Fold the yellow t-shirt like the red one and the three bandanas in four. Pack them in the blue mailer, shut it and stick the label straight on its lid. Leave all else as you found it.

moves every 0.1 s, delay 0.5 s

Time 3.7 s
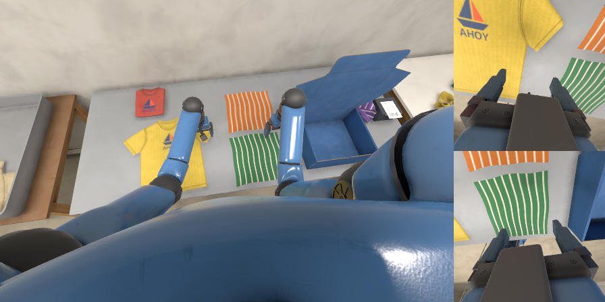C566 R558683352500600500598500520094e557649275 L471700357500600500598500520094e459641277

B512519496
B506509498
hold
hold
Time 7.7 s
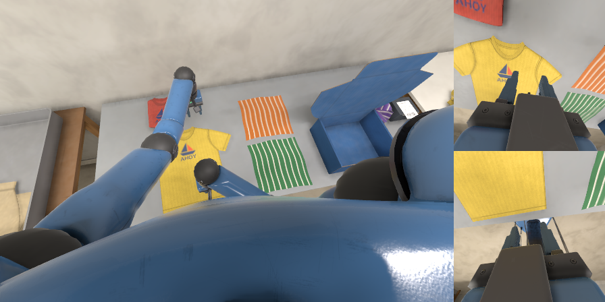C566 R487689290500600500597500525045e556651256 L462689383500600500597500525046e454621304

R500510500e499510500 L500509500e500509501
R500516500e499517500 L500516500e500516500
R500521500e500520500 L500521500e500520500
R500526500e501521500 L500526500e500520501
R500525500e501520500 L500525500e500519501
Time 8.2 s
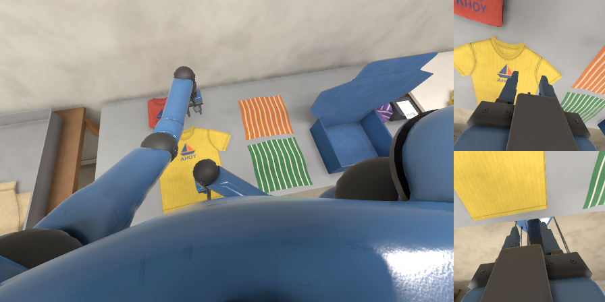C566 R486689290500600500597500525045e556651257 L462689383500600500597500525046e453620304

R500521500e500520500 L500521500e500519501
R500517500e499520500 L500518499e500520500
R500517499e499520500 L500518499e500520500
R500519499e500520500 L500519500e500520500
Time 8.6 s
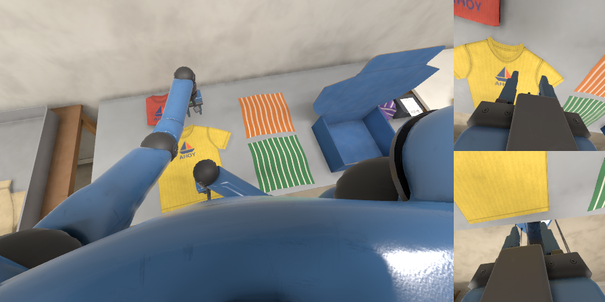C566 R486690290500600500597500525045e556650257 L462690384500600500597500525046e454619305

R500521500e500520500 L500520500e500520501
R500520500e499520500 L500519500e500520500
R500518500e499520500 L500519500e500520500
R500518500e499520500 L500519500e500520500
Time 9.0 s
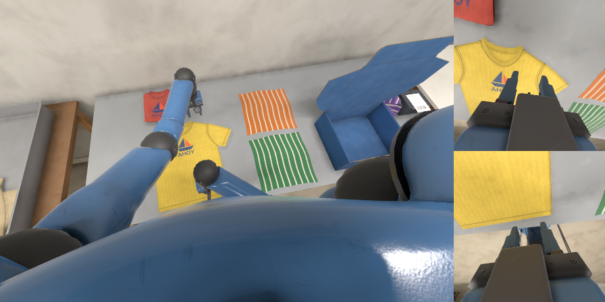C566 R486691290500600500597500525045e556650257 L462691383500600500597500525046e454619305

R500519500e499520500 L500519500e500520500
R500516500e499520501 L500516500e500521500
R500510500e498517501 L500510500e500518499
R500504500
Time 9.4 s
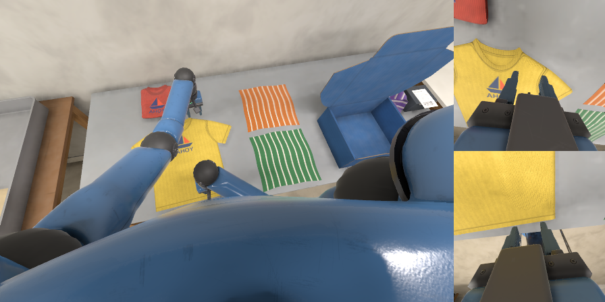C566 R486691290500600500597500525045e556651256 L462691383500600500597500525046e454620305

hold
hold
hold
hold
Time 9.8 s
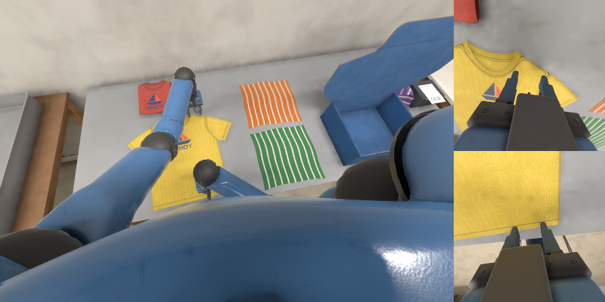C566 R486689290500600500597500525045e556650257 L462690384500600500597500525046e453619305

R500503499 L501503499
R501505499 L501505499
R501508499 L501508499
R500510499 L501510499
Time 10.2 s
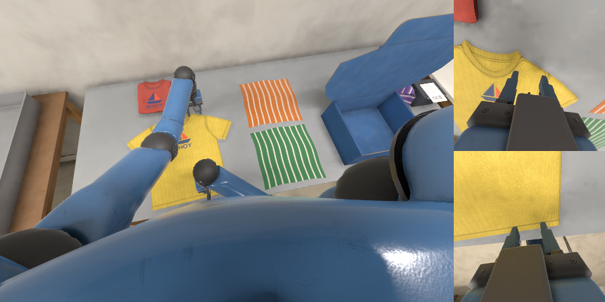C566 R486689290500600500597500525045e555651257 L462689384500600500597500525046e453620305

R500511499 L502511499
R501511499 L502511499
R500509500 L501508499
R500506500 L501506499
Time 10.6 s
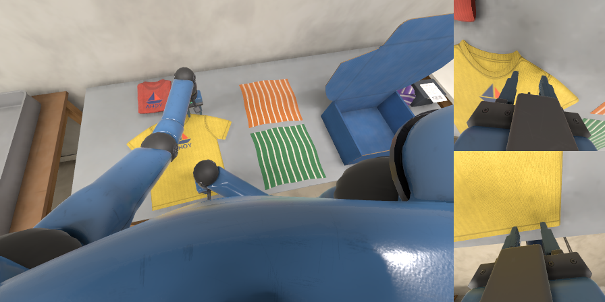C566 R486690290500600500597500525045e556651256 L462690383500600500597500525046e454620304

L500504499499501500500
L500501500
hold
hold
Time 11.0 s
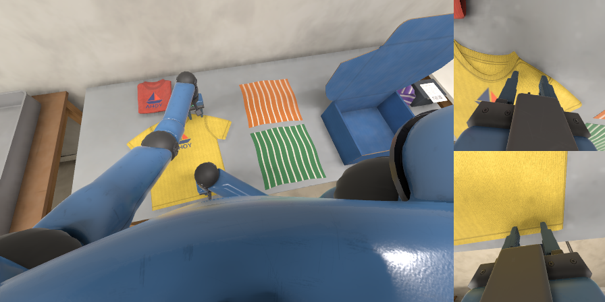C566 R486695290500600500597500525045e557651256 L463695383500600500597500525046e454620305

R500501499 L500500500
R500502499 L500502500
R500502500 L500503500
R500502500 L500503500
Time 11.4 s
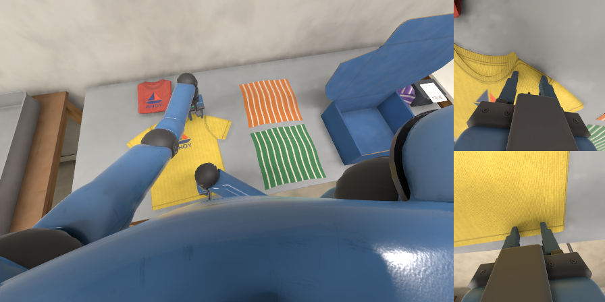C566 R486696290500600500597500525045e557651256 L463697383500600499597500525046e454618306

R500502500 L500503499
R500502500 L500503500
R500503500 L500504500
R500503500 L500504499
hold
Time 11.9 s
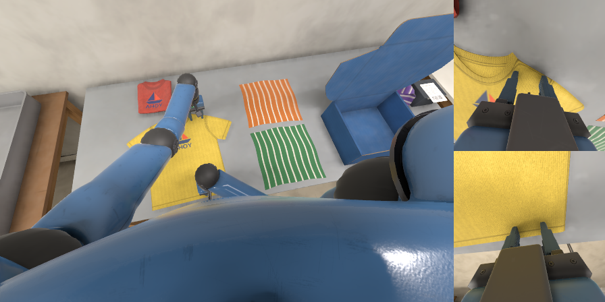C566 R486697290500600500597500525045e558651256 L463698383500600499597500525046e454618307

hold
hold
hold
R500502500500500500497 L500504499500500500497
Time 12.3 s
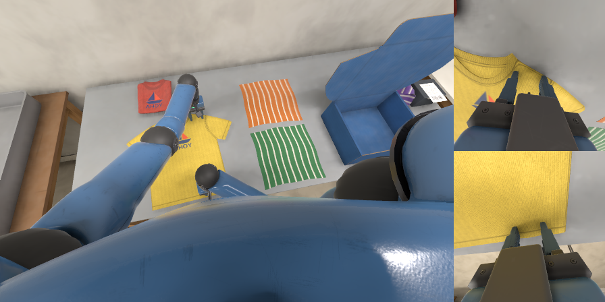C566 R486698290500600500597500525045e558651256 L463698383500600500597500525046e454617308

L500503499500500500496
L500503499500500499508
R500502500500500499496 L500504499
hold
R500502500500500500497 L500504499500500500497
hold
R501502501499500500497
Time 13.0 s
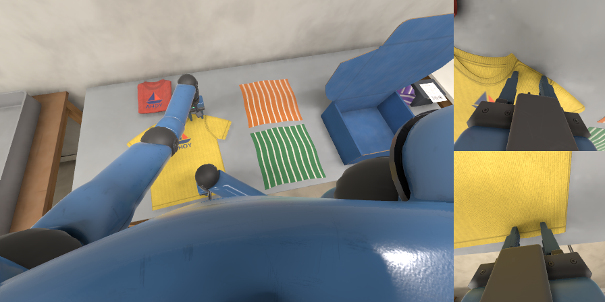C566 R486698290500600500597500525045e558651256 L463698383500600500597500525046e454617307

L500503499
R501503500500500500497
L500504499499500500497
R501502500500500499497
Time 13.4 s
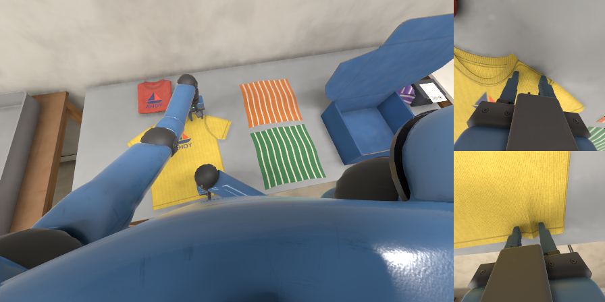C566 R486698290501600500597499525039e557651256 L463698383500600500597500525044e454618307

L500504499500500500497
R500503500500500500497
L500503499500500500497
R500502500500500500497
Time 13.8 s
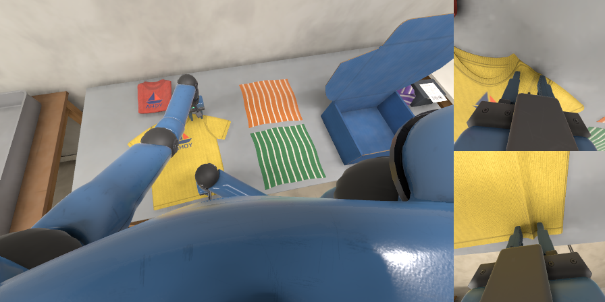C566 R486698290500600500597500525033e558651256 L463698383500600500597500525039e454618307

L500503499500500500497
R500502500500500500497
L500504499499500499497
R501503500500500499497
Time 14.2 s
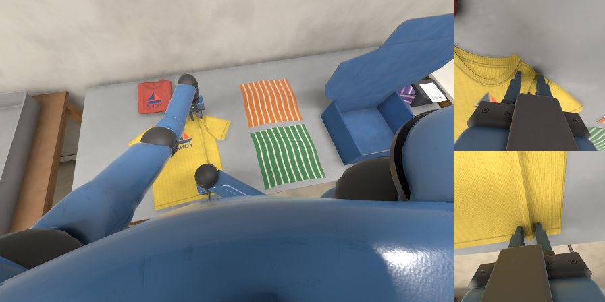C566 R486698290500600500597500525027e557651256 L463698383500600500597500525034e454617307

L499503499500500500497
R501502501499500500497
L500503499500500500497
R500503500500500500497
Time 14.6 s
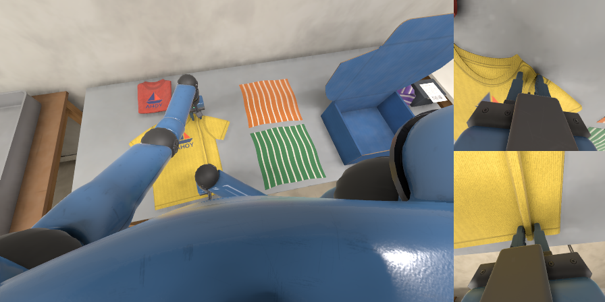C566 R486698290500600500597500525022e558651256 L463698383500600500597500525028e454618307

L500503499500500500497
R500502500500500500497
L500503499499500500497
R501503500500500500497
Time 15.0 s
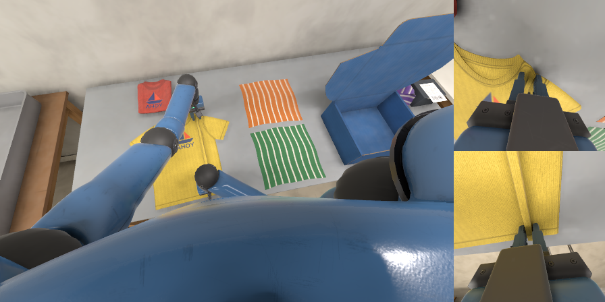C566 R486698290500600500597500525016e557651256 L463698383500600500597500525022e454618307

L500503499500500500497
R500502500
R500502500500500499497 L500503499500500500497
hold
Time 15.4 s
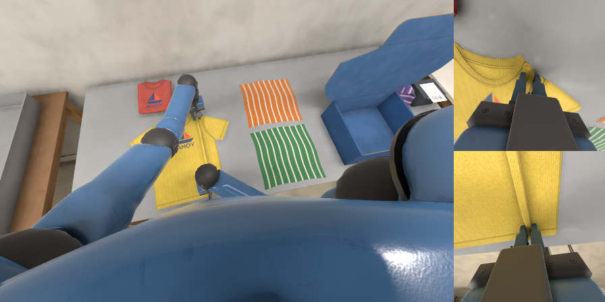C566 R486698290500600500597500525011e557651256 L463698383500600500597500525017e454618307

L500503499500500500497
hold
hold
R500503500500500500508
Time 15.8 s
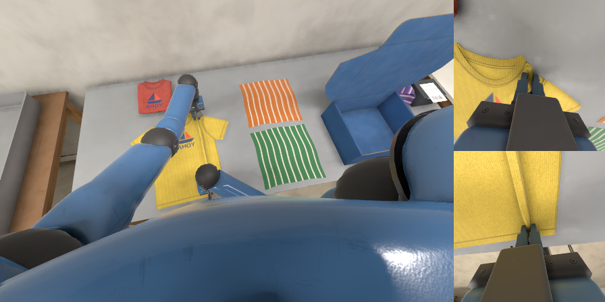C566 R486698290500600500597500525007e558651256 L463698383500600500597500525012e454618307

hold
hold
R500502500
hold
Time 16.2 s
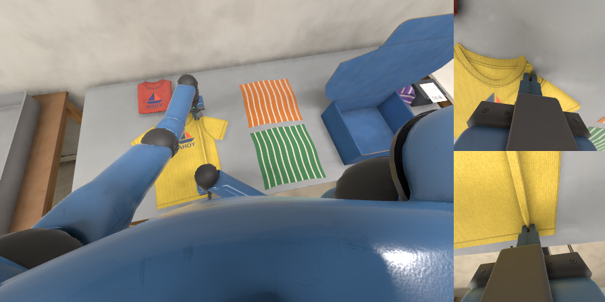C566 R486698290500600500597500525004e557651256 L463698383500600500597500525004e454618307

hold
hold
R500503500
hold
hold
R500502500
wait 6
R501501500500501500504 L499501500499500499497
R501498500500501501500 L499498500
R501494501500500501500 L497494500
R502489502501498501500 L496489500501498499504
R504483503502497502500 L493483500501497498500
R505480504503496502500 L490479500501496498500
R506478505504494502500 L488477501502494498500
R507478507505493502500 L486478501503493497500
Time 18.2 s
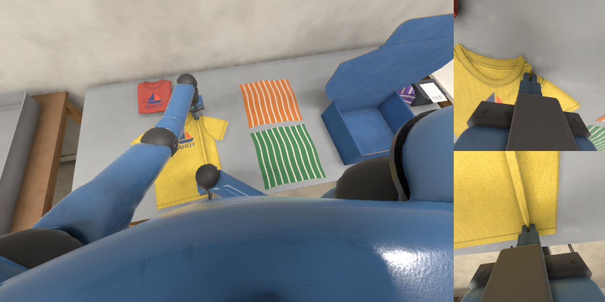C566 R486697290500600500597500524004e558651256 L463697383501600499597499525004e454618307

R507479510505492502500 L483480500503492496500
R508481511505491502500 L479482500503490496500
R508483513506491501500 L478483500504490496500
R508484514507490501500 L478484499504490496500
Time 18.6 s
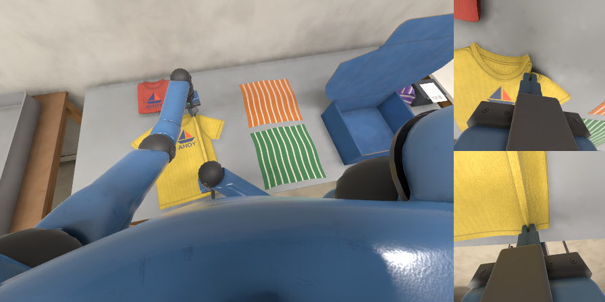C566 R488690291497600504595502530004e559651255 L459690383503600502595496530004e452621304

R508485515507490501500 L478484498504490496500
R508485516507490501500 L478485498504489496500
R508484517507490500500 L477485498505489496500
R508484518508489499500 L477484497505489497500
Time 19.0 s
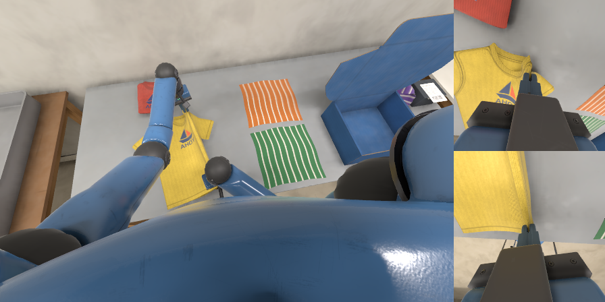C566 R492681296492599510591503542004e561650253 L451681384509599507590489542004e447626300

R507483519508489499500 L478484496505489497500
R506483520508490499500 L479483496505489496500
R506483521508490498500 L479483496506489496500
R506482521508490498500 L480482496506489496500
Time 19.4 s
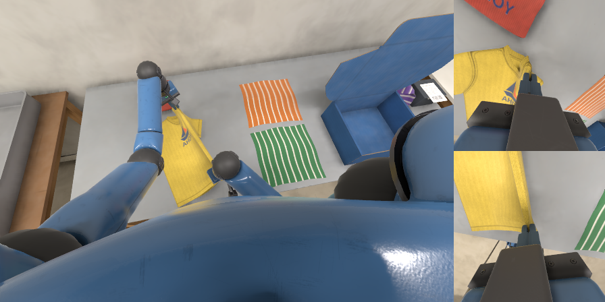C566 R495674303488597519583499555004e562650252 L441674383513598516581480555004e442629296

R505482522508491498500 L481482496505489497500
R504482523508491498500 L482482497505490497500
R504482524508491497500 L483483497506490497500
R504482524508491497500 L483483497506490497500
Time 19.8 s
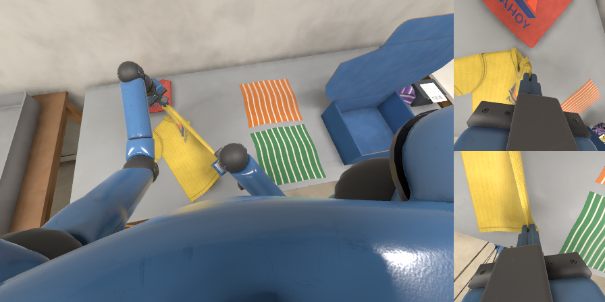C566 R498666311486595528573491568004e561650251 L432666381515595526570471565004e437633291

R503482524508492497500 L483482497506490497500
R502483524508492496500 L485482497506491496500
R501483524508492496500 L486483496506491497500
R501483524508492496500 L486484496506491497500
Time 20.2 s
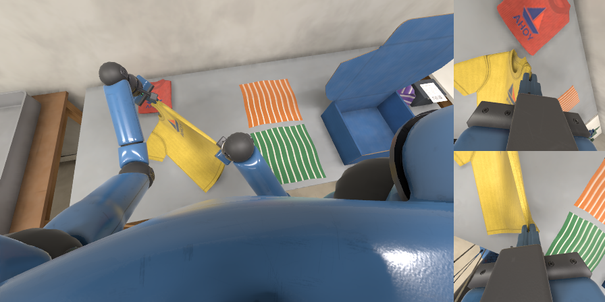C566 R500659321484591537562480576004e557651254 L423659380515592536557462573004e434635287

R501483524508493496500 L487484497506491497500
R500483524508493496500 L488483497506491497500
R499483524508493496500 L488483497506491497500
R499483524507494496500 L489483497505492498500
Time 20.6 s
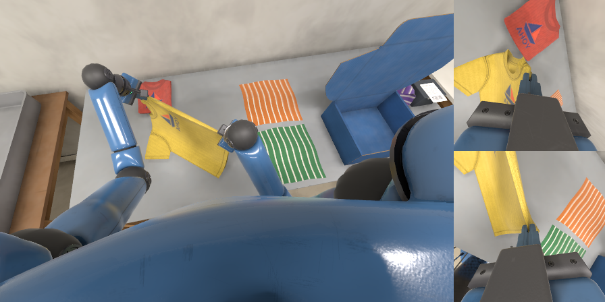C566 R501652331483588545552469580004e552651258 L417652378514588545546454576004e431636284

R499483524507494495500 L490483496505492498500
R499483524508494495500 L490483496506492497500
R498482524508494495500 L491483497506492497500
R497482523507494495500 L492482497506492498500
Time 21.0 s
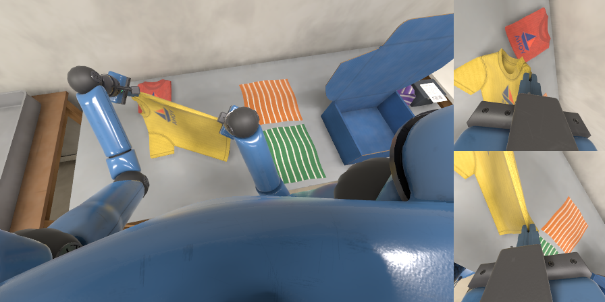C566 R502644342483583553540457581004e547651265 L411644377511583555533445577004e429638281

R498482523507494495500 L492482496506493499500
R498481523508494495500 L493481496506493498500
R497481522508495495500 L494481496506492498500
R497480522507495495500 L494481496506493498500
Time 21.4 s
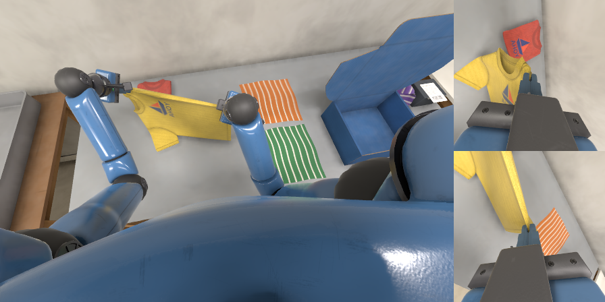C566 R501636354483577561528444578004e542649272 L406636375506577564519437575004e428639279

R497480522507495495500 L494481497505493499500
R496480522508495495500 L495480497505493499500
R496481521508496495500 L496480497506493499500
R496480521507496495500 L496480496506493499500
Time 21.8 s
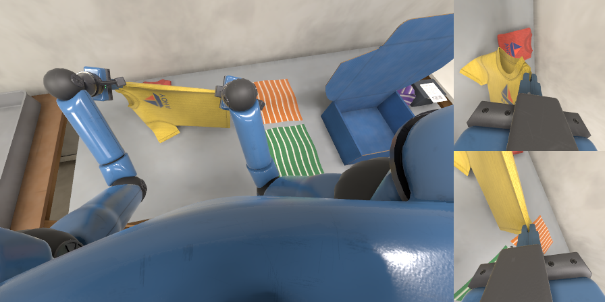C566 R500629363483573567517436575004e538647280 L403629374501572570511430571004e428639277

R495479521507496495500 L496480496506493499500
R495479520507496495500 L497480497506494499500
R496481518507497496500 L498481498505495499500
R496482516506497496500 L498481498504495499500
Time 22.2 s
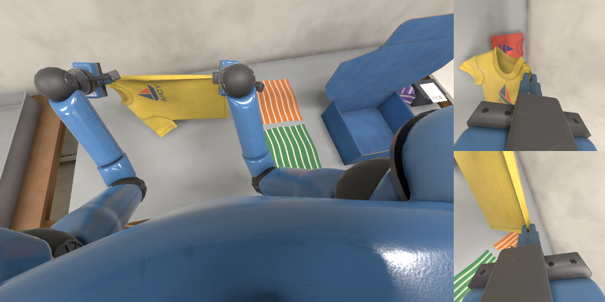C566 R498620374483565574505426567004e534644288 L401619372494565576500424565004e427639277

R497484513505498497500 L499484498503496499500
R498487510504499498500 L499487499503497500500
R499491506503499498500 L499491499502498500500
R500495503502499499500 L500495499501499500500
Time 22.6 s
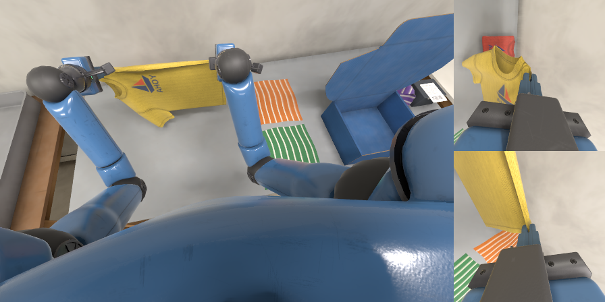C566 R496611383483559579495419559004e530640295 L399611370487558581493419558004e427639277

R500497501 L500498499501499500500
L500499500
hold
hold
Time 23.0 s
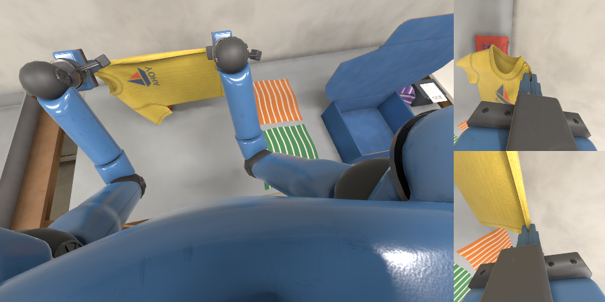C566 R494605389483554582490416553004e528638299 L398604370484554582490416553004e427638279

hold
hold
hold
hold
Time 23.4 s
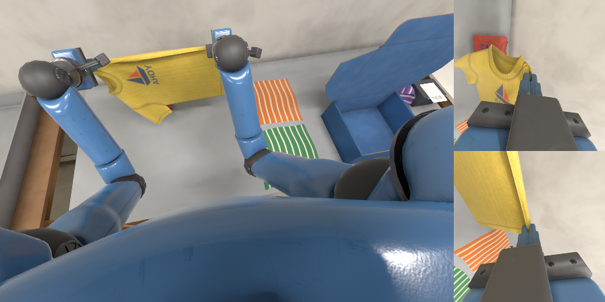C566 R494604389483553583490415552004e528637300 L398604370483554583489416552004e427638280

hold
hold
hold
hold
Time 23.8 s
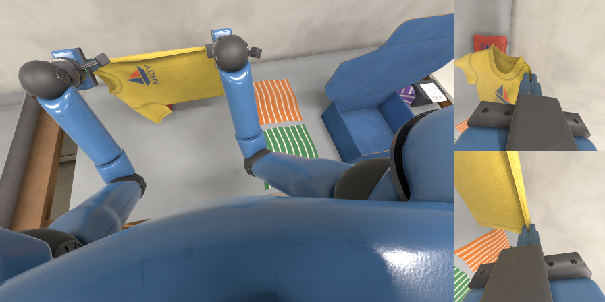C566 R494604389483553583490415552004e528637300 L398604370483554583489416552004e427638280

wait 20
R501501501 L501500500
R503502502 L502502501
R504506502 L504506502
R505510502499500500500 L505510502499500500500
R506514502 L505514502
R506518502499500499500 L505518502499500499500
R506522501498500499500 L506522501498500499500
R506524499497500499500 L506523500498500500500
R506523495 L506523495497500500500
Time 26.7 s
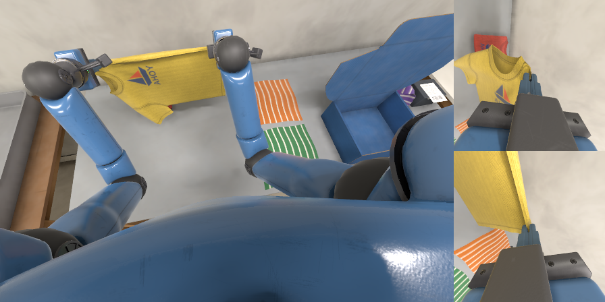C566 R495604390483553583490415552004e529638300 L399605370483554583489416553004e428638279

R507521490498500500500 L507520490497500499500
R508519487497500500500 L508519486498500499500
R508518485497500499500 L508518484498499499500
R508518484497500499500 L508518484497499499500
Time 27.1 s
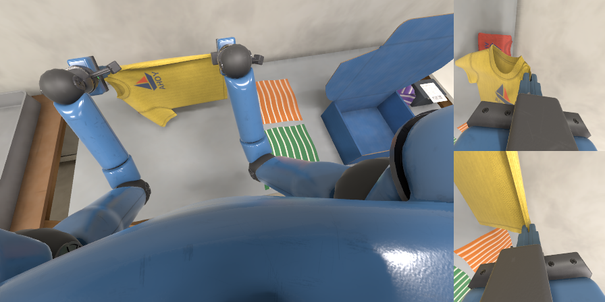C566 R498613391483556581489417555004e532640296 L402613371484556581488417555004e431641275

R508518483497500499500 L507518484497500500500
R508518483497500499500 L507517483497500500500
R507517483497500499500 L507517483497500499500
R507517483 L507517483497500499500
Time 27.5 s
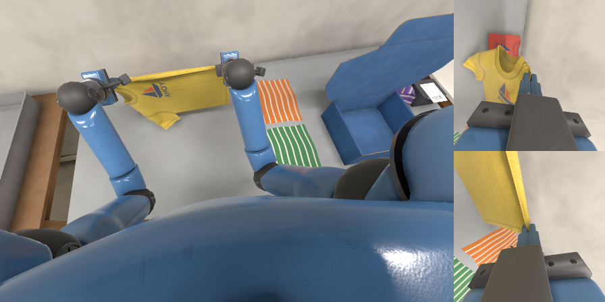C566 R500623387483559579489419558004e536644290 L405623368484559579488419558004e434644268

R507517483498500500500 L507517482497500499500
R507517482497500499500 L507517482497500499500
R507517482497500499500 L507517482497500500500
R506517483497500499500 L506517483497500500500
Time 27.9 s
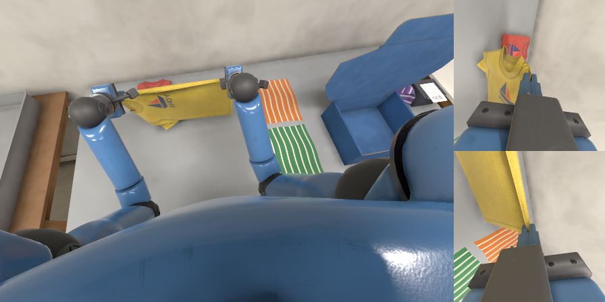C566 R504631380484562577487422561004e540647282 L408631361484562576487422561004e438648260

R506517483497500499500 L506517483498500499500
R506517483497500499500 L506517483498500499500
R506518482497500500500 L506518482497500499500
R506518483497500500500 L506518483497500499500
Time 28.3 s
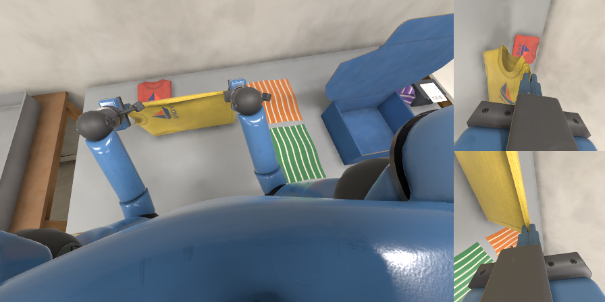C566 R507639373485565574487424564004e544649273 L411638353485566574486425565004e441650251

R505518483497500499500 L505518483497500500500
R505518483497500499500 L505518483496500500500
R505518483497500499500 L505518483497500499500
R506518483497500499500 L505518483497500499500
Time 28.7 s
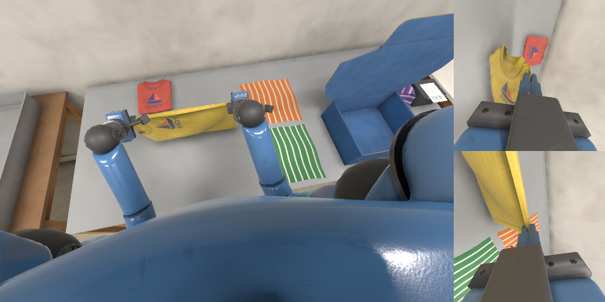C566 R509645366485568572486427567004e549651264 L414645346486568571486427567004e445651241

R506518483497500499500 L506518483497499499500
R505518483497500500500 L506517483497499500500
R505518483497500500500 L505518482497500500500
R505518483497500499500 L505518482497500499500
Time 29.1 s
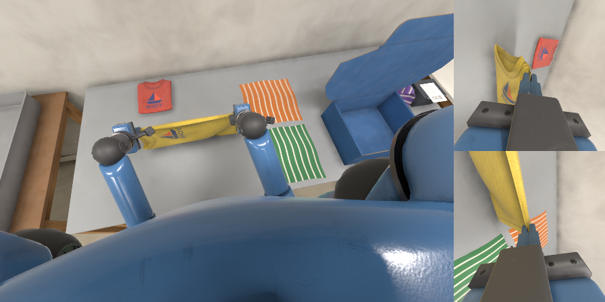C566 R512654357486572568486431570004e553651256 L416654338486572568485431571004e448651232

R505518483497500499500 L505518483497500499500
R506518482497500499500 L505517483497500499500
R506518482497500499500 L505518482497500499500
R506517482496500499500 L506518482497500500500
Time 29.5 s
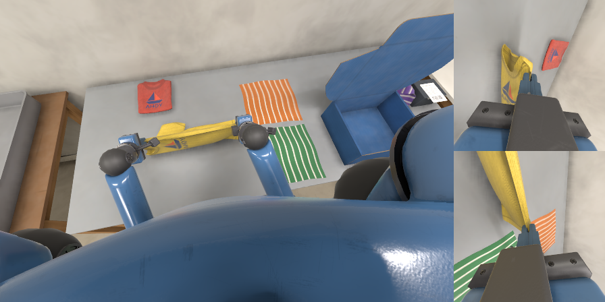C566 R514662350486575565485434573004e558650248 L419662330487575564484434574004e451650223

R505517482496500500500 L506517482496500500500
R505517482497500500500 L505516482496500499500
R505517482497500499500 L505517482497500499500
R506517482496500499500 L506517481497500499500
